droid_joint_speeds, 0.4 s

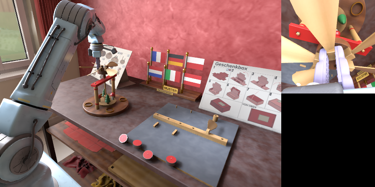R joints -12 39 32 70 -47 91 -119, 577 284 246, 0 -1 -100, 71 70 0, 11. Torso joints 452. Base. Camera -8 -452 500, 73 55 -41, 61 -79 3

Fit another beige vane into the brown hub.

[-0.01, 0.00, -0.01, 0.01, -0.01, -0.01, 0.01, 0.64, 0.000, 0.000, 0.000, 0.000]
